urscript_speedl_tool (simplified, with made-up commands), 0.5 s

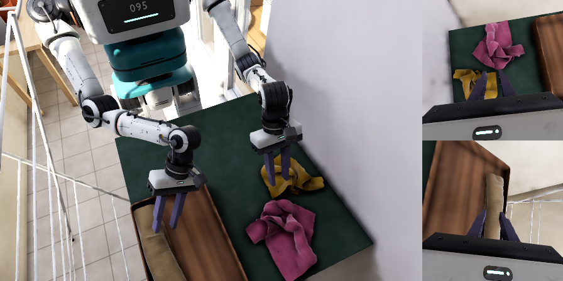R -149 704 214, -27 79 -55, -80 -50 -33, 40. L 174 678 339, 15 91 -40, -93 -1 -38, 33. Base. Camera 784, -3 82 57, 100 3 0

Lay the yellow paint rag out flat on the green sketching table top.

right: speedl(in_tool([-0.008, 0.020, -0.066, 0.37, 0.02, 0.15]), a=5)
right: rq_move(176)
left: speedl(in_tool([0.000, 0.000, 0.000, 0.00, 0.00, 0.00]), a=5)
left: rq_move(189)
set_base([0.000, 0.000, 0.000])
